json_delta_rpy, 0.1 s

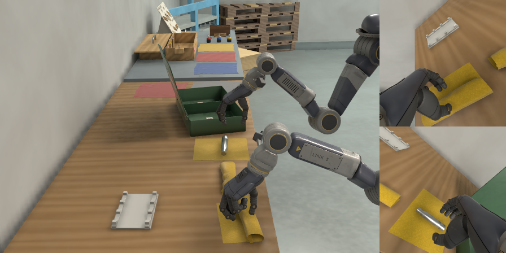R 574 -116 952, 0 0 -100, 100 0 0, 50, tips 15 14 124, 21 79 126, 4 79 125, -12 80 122, -28 81 109. L 567 349 874, -14 -2 -99, -98 -15 14, 37, tips 14 -21 124, 24 -72 126, 6 -73 125, -10 -40 66, -22 -39 60. Base. Camera 621 1350 1542, 7 -92 -38, -100 -6 -4

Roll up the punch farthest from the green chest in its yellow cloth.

{"left": {"position": {"x": 3.5, "y": 0.4, "z": 0.0}, "grip": 0.35}}
